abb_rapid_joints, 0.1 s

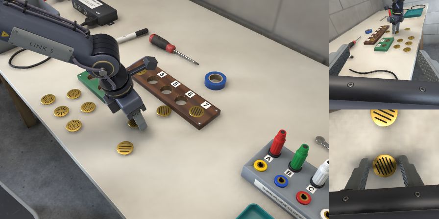R joints 3 31 -42 87 13 42 156, 486 -499 817, 24 -10 -97, -37 -93 0, 49. L joints 13 16 0 117 72 74 28, 421 88 1004, 20 -98 -7, -94 -17 -30, 110. Torso joints 389. Camera 106 -879 1398, 55 42 -72, 59 -81 -2
T_ROB_R: MoveAbsJ [2.6,31.3,-42.3,87.1,12.9,41.9,156.5], vmax, fine, tool0;
T_ROB_R: g_MoveTo 49.0;
T_ROB_L: MoveAbsJ [12.5,16.2,-0.2,116.8,72.2,74.2,27.6], vmax, fine, tool0;
T_ROB_L: g_MoveTo 110.0;
Set_torso [388.9];

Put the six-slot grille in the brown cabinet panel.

T_ROB_R: MoveAbsJ [2.7,31.3,-42.3,87.0,12.9,42.0,156.4], vmax, fine, tool0;
T_ROB_R: g_MoveTo 30.4;
